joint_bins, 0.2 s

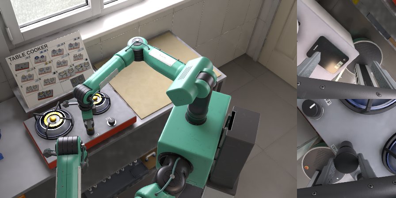R joints 90 24 -95 97 -90 85 -141, 569 -43 154, -1 0 -100, 57 -82 0, 48. L joints 100 70 -77 130 -72 105 -117, 406 312 322, 0 0 -100, 0 -100 0, 110. Torso joints 618. Base. Camera -18 764 1428, 22 -63 -75, -93 -36 3

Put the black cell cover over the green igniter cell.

125 127 126 127 125 126 128 88 128 128 128 128 128 128 128 255 128 128 128 128
